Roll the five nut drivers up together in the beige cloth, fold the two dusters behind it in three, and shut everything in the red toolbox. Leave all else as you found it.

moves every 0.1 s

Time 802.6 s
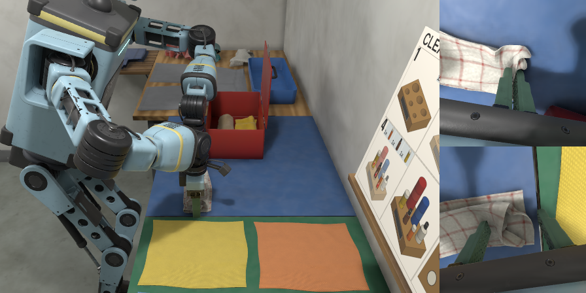C528 R479690506500600505502505400068e436607446 L477688559500600494492506599004e481605633

R500502502
R500502502
R500502502
hold
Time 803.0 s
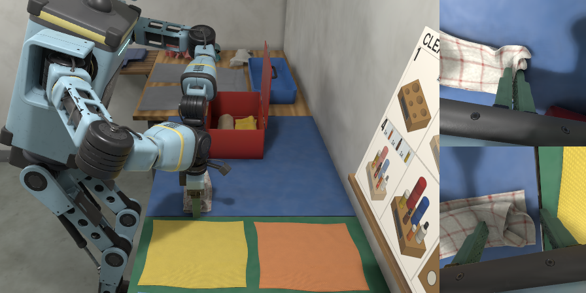C528 R479690507500600504502504400074e437608447 L477688559500600494492506599004e481605633

hold
R500502500502499500492
R500502498502499500484
R500502497
R500501498501500500494
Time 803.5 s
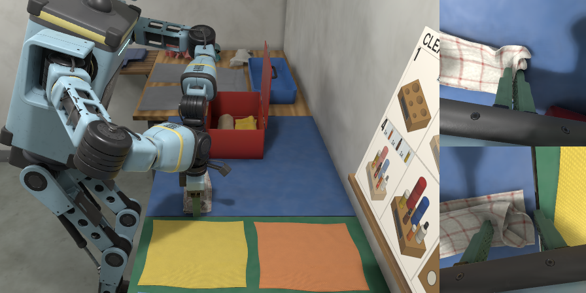C528 R479690506500600505503505400058e436607446 L477688559500600494492506599004e481605633

hold
R500501502501500500494
R500501503
R500501504501500500492
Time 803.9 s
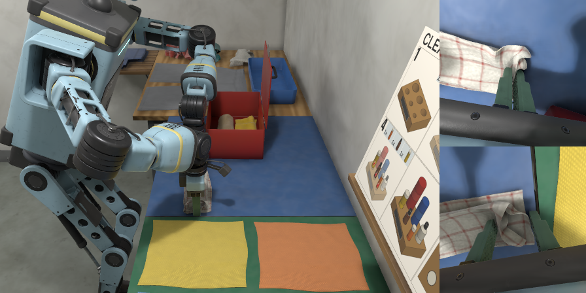C528 R479691506500600505503505400048e436608446 L477688559500600494492506599004e481605633

R500501504
R500501504500500500496
R500501504
R499501503500500500494
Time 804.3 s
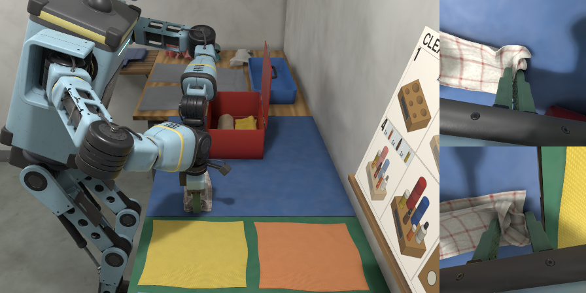C528 R479691507500600506503506400036e437608447 L477688559500600494492506599004e481605633

R499501503
R500501503500500500495
R500501503
R500501502500500500494
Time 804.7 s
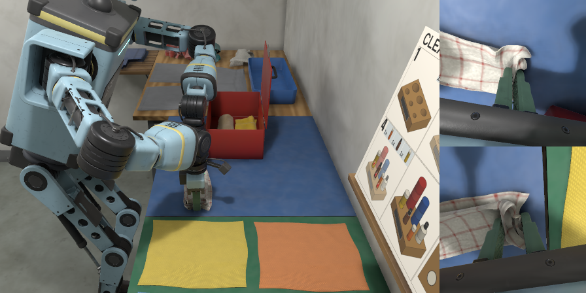C528 R479691509500600506503506400025e438608447 L477688559500600494492506599004e481605633

R499501503
R499502503500500500495
R500502503
R500501503500500500493
